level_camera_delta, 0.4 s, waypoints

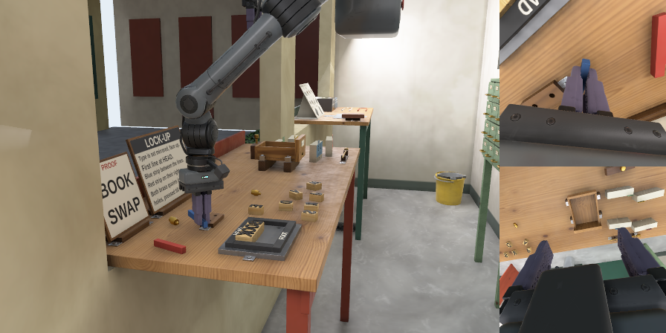R 19 -156 1873, 0 100 0, 29 0 96, 94. L -117 353 1058, -1 100 0, -88 -1 -47, 9. Base. Camera 395, 0 21 98, 100 1 0

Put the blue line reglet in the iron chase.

R500500500 L570480459499543499491 B500500500
